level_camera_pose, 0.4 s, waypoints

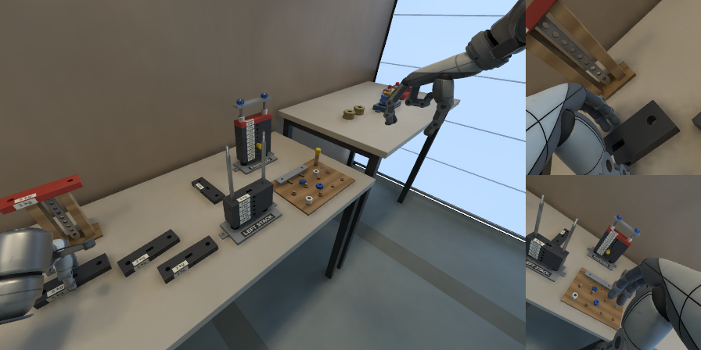R 320 199 464, 0 100 0, -58 0 81, 62, tips 12 12 134, 26 90 135, 7 90 136, -11 43 71. L -488 545 317, -6 100 -6, 66 0 -75, 56, tips 13 -15 134, 25 -88 136, 7 -87 135, -11 -44 71. Base. Head -11 36. Camera 572, 0 59 81, 100 0 0
R580550366500600500442500581062t500500500i500500500m500500500r500500500 L378636329494600494566500425056t500500500i500500500m500500500r500500500 B500500500 E500500

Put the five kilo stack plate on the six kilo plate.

R580550366500600500442500581061t500499500i500501500 L378639329494600494566500425056i500501500m500501500r500500501
